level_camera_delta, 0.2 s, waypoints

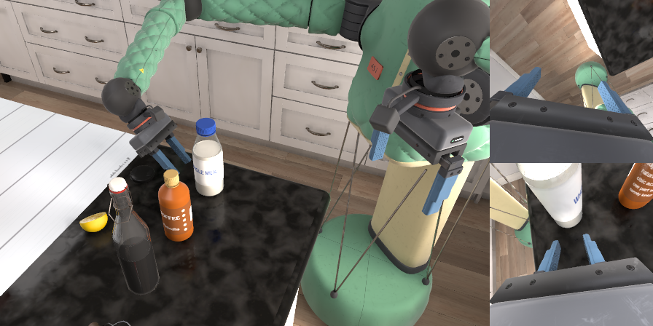R -156 663 768, 60 75 -29, -43 0 -90, 44. L 227 398 437, 0 100 0, -38 0 93, 110. Camera 705, 0 65 76, 100 -1 0

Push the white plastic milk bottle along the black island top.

R507504497 L500500500500500500500
